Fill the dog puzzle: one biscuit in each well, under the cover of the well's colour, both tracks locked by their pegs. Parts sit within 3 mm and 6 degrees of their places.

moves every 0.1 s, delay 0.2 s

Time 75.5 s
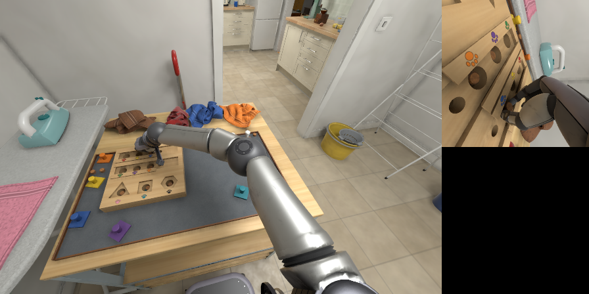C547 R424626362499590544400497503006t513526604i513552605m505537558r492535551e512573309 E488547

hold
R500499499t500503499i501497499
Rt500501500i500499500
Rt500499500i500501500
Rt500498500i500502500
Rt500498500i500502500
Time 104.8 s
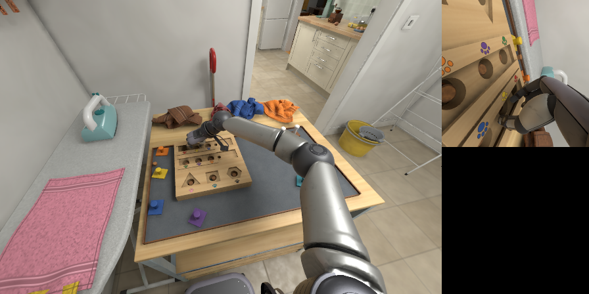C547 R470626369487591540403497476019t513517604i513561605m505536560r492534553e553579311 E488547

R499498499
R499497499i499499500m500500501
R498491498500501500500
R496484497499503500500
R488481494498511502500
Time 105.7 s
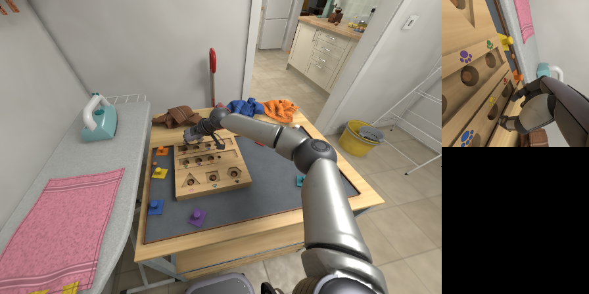C547 R465620367492592539400494492019t513517605i512561605m505536562r492534555e551571311 E488547

R466497485490543508500
R466498485490547509500
R464499485489550509500
R463499486489552509500
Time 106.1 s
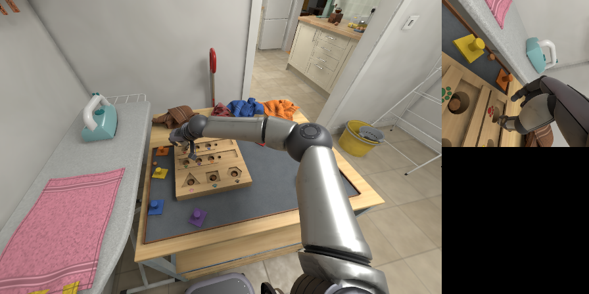C547 R454619362501595530408489538019t513517605i512561605m505536562r492534555e540561311 E488547

R462500486489553509500e442506496
R461503484489554509500e437514492
R461509483489552509500e434521488
R463516483490549508500e433522481
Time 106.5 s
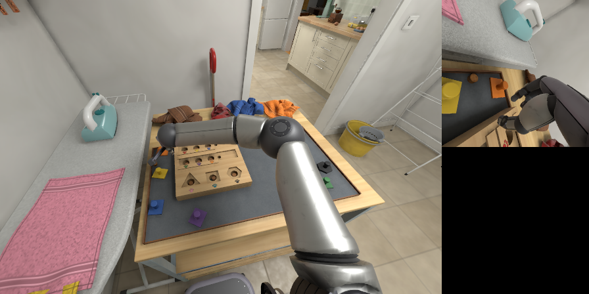C547 R441620356505599513452491587019t513517605i512561605m505536562r492534555e521561310 E488547

R470521486492539506500e445524480
R481522490495527504500
R492517495497515503500
hold
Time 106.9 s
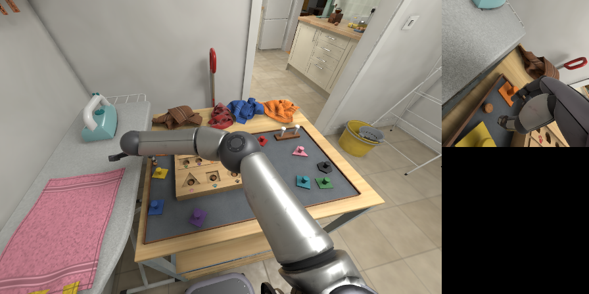C547 R430626351501600501499499600019t513517605i512561605m505536562r492534555e502568305 E488547

hold
R500500499
hold
hold
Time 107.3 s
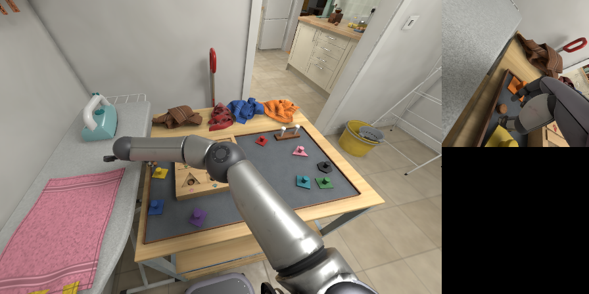C547 R429628351500600500505500600019t513517605i512561605m505536562r492534555e500570304 E488547

R500505500502499499500t500506500i500495500
R500509501504499499500
R500512501i500495500
R500510500t500505500i500494500
R500507499t500504500
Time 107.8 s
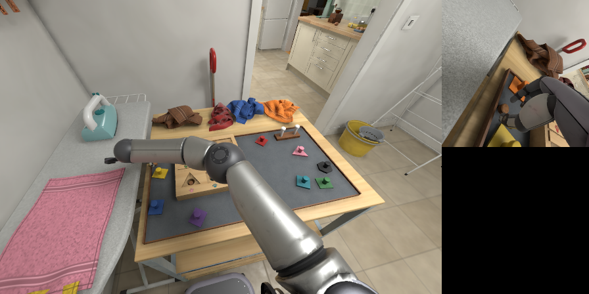C547 R429631351501600503504497600011t513523605i513556605m505536562r492534555e500571304 E488547

Rt500504500i501494500
Rt500505500i501494500
Rt500502499i501497499
Rt500505498i500496498m500500498r500500499
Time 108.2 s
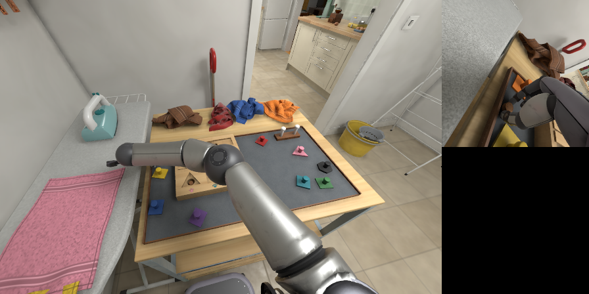C547 R429632351501600503504497600006t513525605i513552606m505537562r492534555e499572304 E488547

Rm500500497r500500497
Rt500507499i500494499
Rm500500497
R500494499501498500500
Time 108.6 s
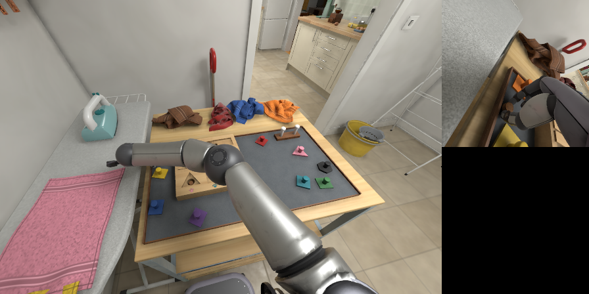C547 R429633351501600503504497600006t513526604i513552605m505537560r492534553e499572304 E488547

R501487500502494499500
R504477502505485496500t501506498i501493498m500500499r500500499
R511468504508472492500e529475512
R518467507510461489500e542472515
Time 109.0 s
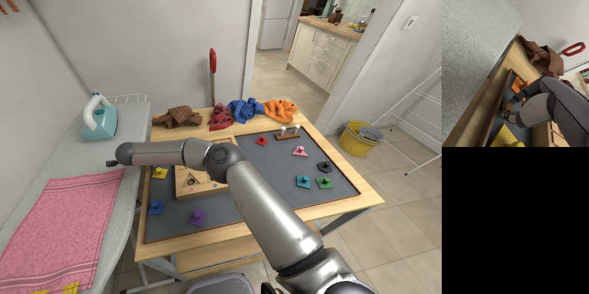C547 R430628352503600507494494600005t513526605i513552606m505537558r492534552e501570304 E488547

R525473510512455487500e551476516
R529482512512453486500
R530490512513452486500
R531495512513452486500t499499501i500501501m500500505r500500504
